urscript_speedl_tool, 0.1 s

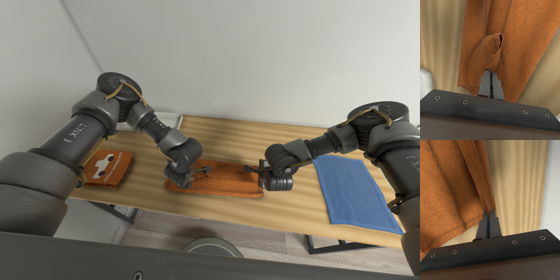R 229 626 341, 5 80 60, 7 -61 79, 3. L -90 618 315, 3 91 41, -8 41 -91, 3. Base. Head 5 50. Camera 656, 0 77 64, 100 0 0

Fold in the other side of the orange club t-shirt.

speedl(in_tool([-0.002, -0.009, 0.001, 0.00, 0.00, 0.00]), a=5) # right
rq_move(255) # right
speedl(in_tool([0.001, 0.009, 0.011, 0.00, 0.00, 0.00]), a=5) # left
rq_move(255) # left
set_base([0.000, 0.000, 0.00])
set_head([0.00, 0.00])
